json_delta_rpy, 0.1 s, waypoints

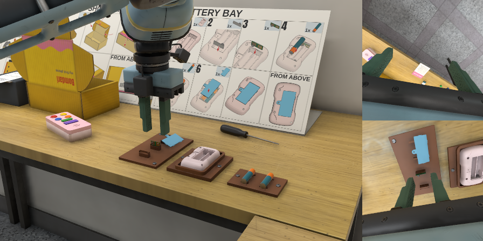R 528 -468 858, 2 -2 -100, -41 -91 1, 32. L 432 -22 1072, 0 0 -100, 0 100 0, 110. Camera -213 -596 1145, 93 10 -34, 10 -100 -1

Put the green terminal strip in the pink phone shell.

{"right": {"position": {"x": 3.6, "y": 4.3, "z": -4.0}, "rotation": {"roll": 0.1, "pitch": -0.2, "yaw": 0.8}}, "left": {"position": {"x": -0.3, "y": -0.3, "z": 0.0}}}
